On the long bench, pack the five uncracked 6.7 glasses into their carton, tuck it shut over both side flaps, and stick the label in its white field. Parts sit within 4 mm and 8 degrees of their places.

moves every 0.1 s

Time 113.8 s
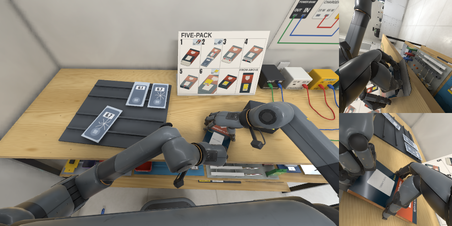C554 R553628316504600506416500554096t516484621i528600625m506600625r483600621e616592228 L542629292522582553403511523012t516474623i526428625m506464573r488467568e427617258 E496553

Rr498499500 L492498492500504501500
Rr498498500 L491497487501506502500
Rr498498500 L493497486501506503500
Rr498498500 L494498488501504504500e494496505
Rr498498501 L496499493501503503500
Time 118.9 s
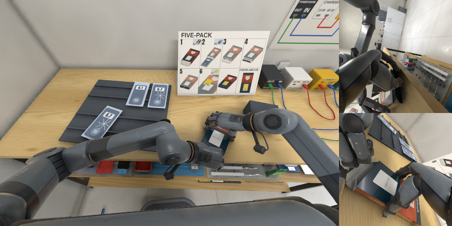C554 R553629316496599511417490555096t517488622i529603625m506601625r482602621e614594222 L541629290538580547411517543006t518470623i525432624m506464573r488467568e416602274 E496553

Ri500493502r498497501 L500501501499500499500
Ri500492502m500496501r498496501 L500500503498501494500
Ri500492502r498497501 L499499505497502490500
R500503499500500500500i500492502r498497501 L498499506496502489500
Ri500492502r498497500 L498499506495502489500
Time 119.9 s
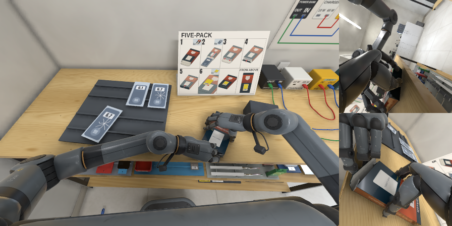C554 R553629316496599512417490555096t517488622i529603625m506601625r482602621e614594222 L540628293562572531423546545006t518470623i525432624m506464573r488467568e409602269 E496553

Ri500493501r498497500
Ri500493501r498497500
R500500500500500500500i500492502r498497500
Ri500493502r498496501
Ri500493501r498496501
R500501500i500493501r498496501
Ri500494501r498497501
Ri500493501r498497501
Ri500494501r498497500 L500499500500501498500
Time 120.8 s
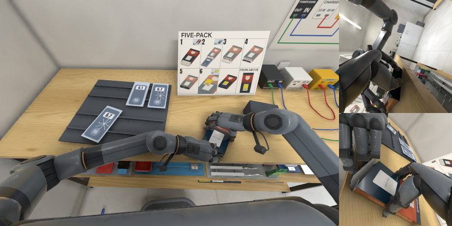C554 R553629316495599512417490555096t517488622i529602625m506600625r483601621e614594222 L540628293562572532423546544006t518470623i525433624m506464573r488467568e409603268 E496553

Ri500494501r498498500 L499499501498502496500
Ri500494501r498498500 L499499501494504495500
Ri500494501r498497501 L499499502493506494500
Ri500494501r498496501 L498499502492507493500
Ri500494501r498497501 L499499502492507493500
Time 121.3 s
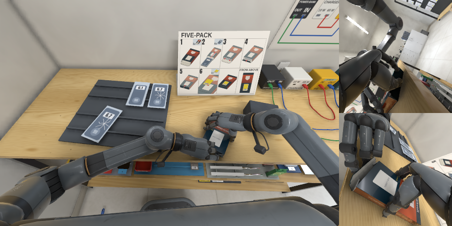C554 R553629316495599512417490555096t517488622i529602625m506600625r483601621e613594222 L540627293571568519432558546006t518471623i525433624m506464573r488467568e412609261 E496553

Ri500494501r498497500 L500500502492506493500
Ri500494501r498497500 L500503502492505494500
R501502503i500494501r498497500 L501501503500500500500
Ri501494501r498497501 Lt499499500
Ri501494501r498496501 Lt500499500
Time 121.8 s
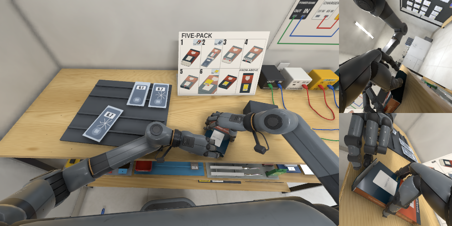C553 R553629316496599512417490555096t517488622i529602625m506601625r483601621e614594223 L540625294576564513438563547007t519472623i525433624m506464573r488467568e415611261 E496553

R500500502i501494501r498496501
Ri501494501r498497501 L500502502
Ri501494501r498497501 L500500502t501500500
Ri501494501r498497500 L500496502500500500500
Ri501494501r498498500 L500493501
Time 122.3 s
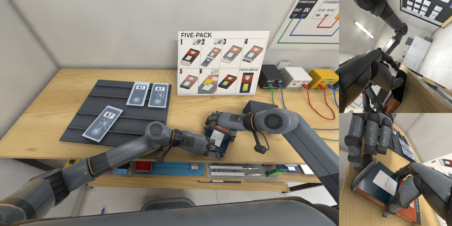C554 R553629316495599512417490555096t517488622i529602625m506600625r483601621e614594222 L540624293575564513438563546006t522471623i525433624m506464573r488467568e414610261 E496553

Ri501494501r498498500 L500491500
Ri501494501r498497501 L500494500
Ri501494501r498497501 Lt500499500
Ri501494501r498497501
Ri501494501r498497500 Lt501500500
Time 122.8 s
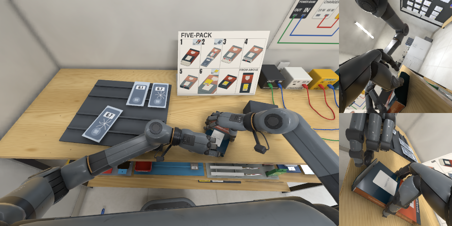C554 R553629316495599512417490555096t517488622i529602625m506601625r483601621e614594222 L540622293576564513438563546007t522471623i525433624m506464573r488467568e414610262 E496553

Ri501494501r498498500
Ri501494501r498498500 L501500500500500505500
Ri501494501r498497501 L502501500500500512500
Ri501494501r498497501 L503502501500500517500
Ri501494501r498497501 L503503502500500518500t501500500
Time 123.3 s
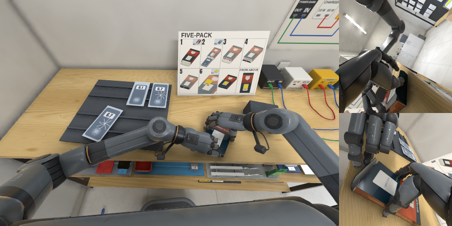C554 R553629316495599512417490555096t517488622i529602625m506600625r483601621e614594222 L541623293565575513429553546006t524471623i525433624m506464573r488467568e412602272 E496553

Ri501494501r498497500 L502502502499497514500
Ri501494501r498498500 L500502501497492509500
Ri501494501r498498500 L499502500495490506500
Ri501494501m500495500r498497501 L500503500495489506500
Ri501494501r498496501 L501504501495488505500
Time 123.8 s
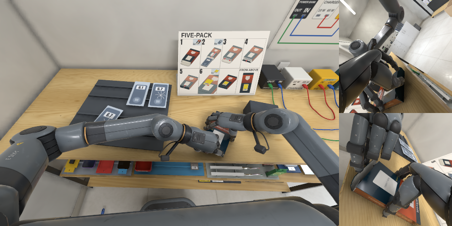C554 R553629316495599512417490555096t517488622i529602625m506600625r483601621e614594222 L540624294548586515415541533007t525471623i526431624m506464573r488467568e412587285 E496553

Ri501494501r498497501 L501505501495487503500
Ri501494501r498497501 L501505501495486501500
Ri501494501r498497500 L501506501496486501500e500508495
Ri501494501r498498500 L502506503496486501500e501527484
Ri501494501r498498500 L502506504497487502500e504537477
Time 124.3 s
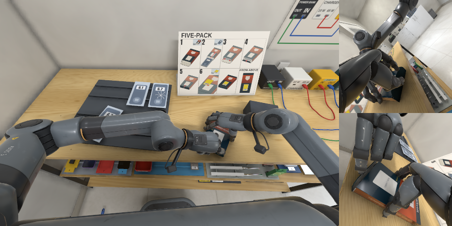C554 R553629316495599512417489555096t516488622i529602625m506600625r483601621e614594222 L541624294543588519410542507007t525471623i525432624m506464573r488467568e412586286 E496553

Ri501494501r498497501 L503506506499491502500e505531480
Ri501494501r498496501 L503506507500495501500i500501500e505520487
Ri501494501r498497501 L503507507500498500500e505514491
Ri501494501r498497501 L503507506500498501500e505513492
Ri501494501r498497500 L502506505500497502500e506513491
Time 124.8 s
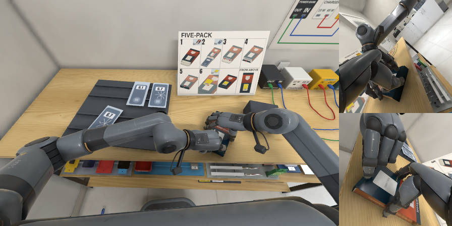C554 R553629316495599512417489555096t516488622i529602625m506600625r483601621e614594222 L543624296542588521410543499007t525471623i525432624m506464573r488467568e414596279 E496553

Ri501494501r498498500 L501507505500496503500e506515489
Ri501494501r498498500 Le505512491
Ri501494501r498496501
Rt503516504i501494501m499495500r498496501
Ri501494501m499495500r498496501
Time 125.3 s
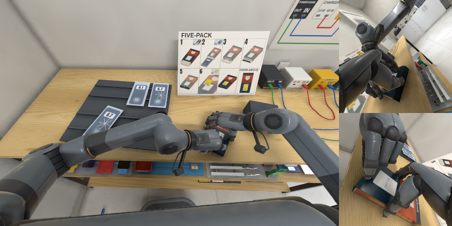C554 R553629316495599512417489555096t516488622i529602625m506600625r483601621e614594222 L543625296541589522409542497007t525471623i525432623m506464573r488467568e415600276 E496553

Ri501494501m499495500r498497501
Ri501494501m499495500r498497501
Ri501494501m499495500r498497501 L500508503
Ri501494501m499495500r498498500 L499509502e502506494
Ri501494501m499495500r498498500 L498509500e502511489
Rt503517504i501495501m499495500r498498500 L498509499500497503500e503515485
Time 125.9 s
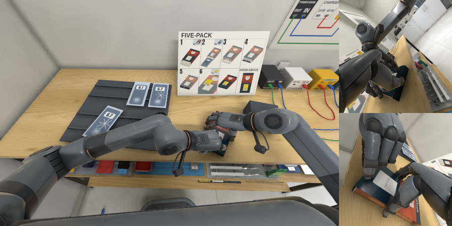C554 R553629316495599512417490555096t516487622i529602625m506600625r483601621e614594222 L542625296541589522410542496007t525471623i526431624m506464573r488467568e415602274 E496553

Ri501495501m499496500r498497501 L498508498e504514485
Ri501495501m499496500r498497501 L498508498500498502500e503511487
Ri501494501m499495500r498497501 L498508498e502509489
Ri501494501m499495500r498498500 L498508498e503509490
Ri501494501m499495501r498498500 L499508498e503509490
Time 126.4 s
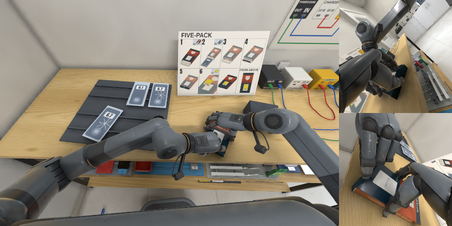C554 R553629316495599512417490555096t517488622i529602625m506600625r483601621e614594222 L542625295540589524410542493009t525471623i526428624m506464573r488467568e416607268 E496553

Ri501494501m499495501r498498500 L499509498i500502500e504508490
Ri501494501m499495500r498497501 L498509498e503507491
Ri501494501m499495500r498497501 L498509498499502503500e503506492
Rt502517504i501494501m499495500r498497501 L499509499
Ri501494501m499495500r498498500 L499508501500501502500
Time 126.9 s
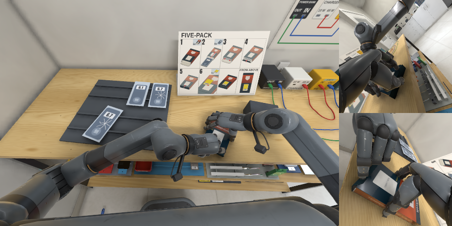C554 R553629316495599512417490555096t517488622i529602625m506600625r483601621e614594222 L541626294540589523409542495009t525471623i526428624m506464573r488467568e416610264 E496553

Ri501494501m499495500r498498500 Li500502500
Ri501494501m499495500r498498500
Ri501494501m499495500r498497501 L500507502
Ri501494501m499495500r498497501 L499504502500502503500
Ri501494501m499495500r498497501 L498501501500506503500
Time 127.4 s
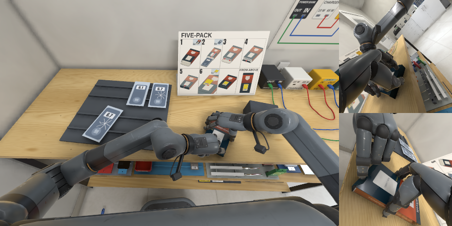C554 R553629316495599512417489555096t517488622i529602625m506600625r483601621e614594222 L541626294540589522409541498009t525471623i526427624m506464573r488467568e416609265 E496553

Ri501494501m499495500r498498500 L498498500499507503500i500501500
Ri501494501m499495500r498498500 L498496498499505501500
Ri501494501m499495500r498498500 L497496497500504500500
Ri501494501m499495500r498497501 L497496496500504500500
Ri501494501m499495500r498497501 L497497497500504501500
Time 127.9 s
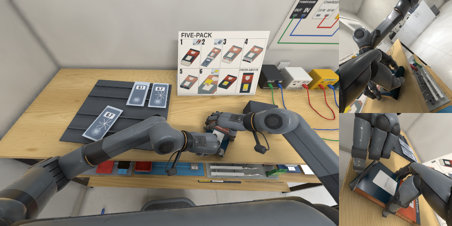C554 R553629316495599512417490555096t517488622i529602625m506600625r483601621e614594222 L539624292540590518409540506009t525471623i526428624m506464573r488467568e414606268 E496553

Ri501494501m499495500r498497501 L498499498500503501500
Rt501517504i501494501m499495500r498498500 L499500499500502500500
Ri501494501m499495501r498498500
Ri501494501m499495501r498498500
Ri501494501m499495500r498497501
Ri501494501m499495500r498497501
Rt500517504i501494501m499495500r498497501
Ri501494501m499495500r498498500 L500500499
Ri501494501m499495500r498498500
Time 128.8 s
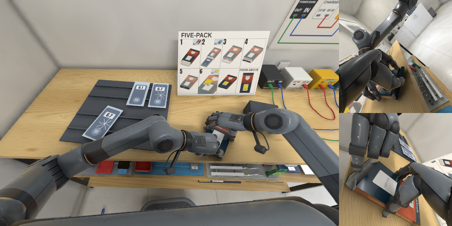C554 R553629316495599512417490555096t517487622i529602625m506600625r483601621e614594222 L539624292541590517409540508009t525471623i526428624m506464573r488467568e414605269 E496553

Ri501494501m499495500r498498500 L500500499
Ri501494501m499495500r498497501
Ri501494501m499495500r498497501
Ri501494501m499495500r498497501
Ri501494501m499495500r498498500 L499500499
Ri501494501m499495500r498498500 L497501497500501501500
Ri501494501m499495500r498498500 L495502496
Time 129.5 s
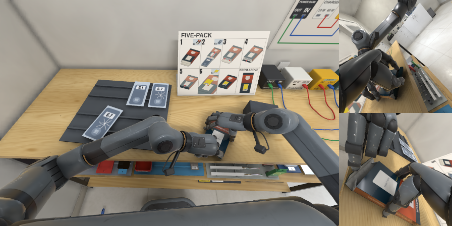C554 R553629316495599512417490555096t517487622i529602625m506600625r483601621e614594222 L538624291540590517408539509009t525471623i526428624m506464573r488467568e413605269 E496553

Ri501494501m499495500r498497501 L497503498
Ri501494501m499495500r498497501 L499504500
Ri501494501m499495500r498497501 L501503502
Ri501494501m499495500r498498500 L503501504
Ri501494501m499495500r498498500 L503501505
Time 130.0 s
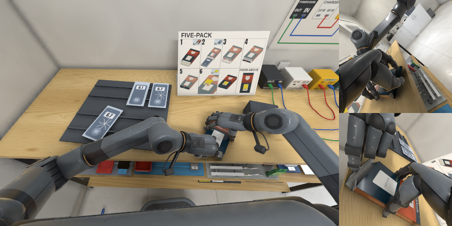C554 R553629316495599512417490555096t517487622i529602625m506600625r483601621e614594222 L538625291540590517408539509009t525471623i526428624m506464573r488467568e413605268 E496553

Ri501494501m499495500r498498500 L503503506
Ri501494501m499495500r498497501 L503504506
Ri501494501m499495500r498497501 L503504505
Ri501494501r498497501 L503505505500501501500
Ri501494501r498498500 L502505504
